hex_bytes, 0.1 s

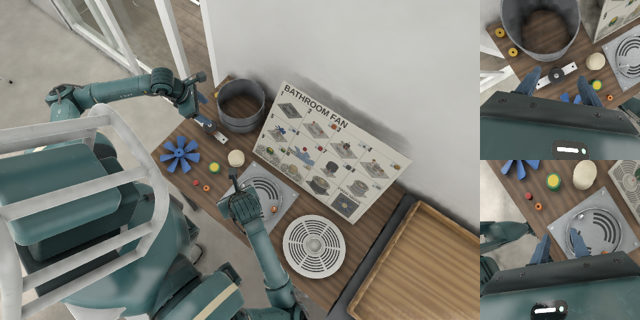R -58 940 268, -21 89 39, 88 0 48, 39. L -147 904 554, 46 89 7, 15 0 -99, 71. Base. Camera 1051, -3 92 38, 100 4 0

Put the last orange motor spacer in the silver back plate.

8A57728C980081E81FA4A7CD80487B8127F58005AC800800800
